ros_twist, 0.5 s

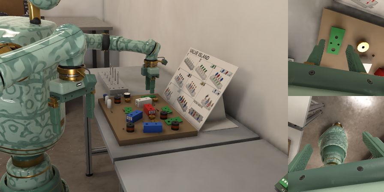R 311 -341 182, 0 0 -100, -50 -86 0, 110. L 489 366 42, 0 0 -100, 42 -91 0, 46. Base. Camera 531 -1057 520, -5 94 -34, 100 6 3

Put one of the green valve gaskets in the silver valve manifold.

right_twist: {linear: {x: 0.000, y: 0.000, z: 0.000}, angular: {x: 0.00, y: 0.00, z: 0.00}}
right_gripper: {position: 0.110}
left_twist: {linear: {x: -0.001, y: -0.001, z: -0.053}, angular: {x: 0.00, y: 0.00, z: 0.00}}
left_gripper: {position: 0.046}
cmd_vel: {linear: {x: 0.000, y: 0.000}, angular: {z: 0.000}}
